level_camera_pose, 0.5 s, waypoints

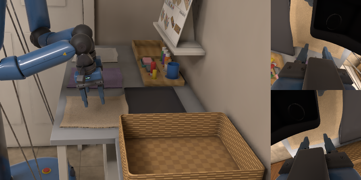R -130 551 1074, 19 98 2, 98 -19 9, 52. L -142 550 1198, 20 98 2, -98 20 -10, 50. Base. Camera 624, 2 42 91, 100 -4 0
R467638519519598502598481509052 L465637550520598502402520490050 B500500500

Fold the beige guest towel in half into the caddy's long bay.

R469652517500600500600500510052 L466652548500600500400500490050
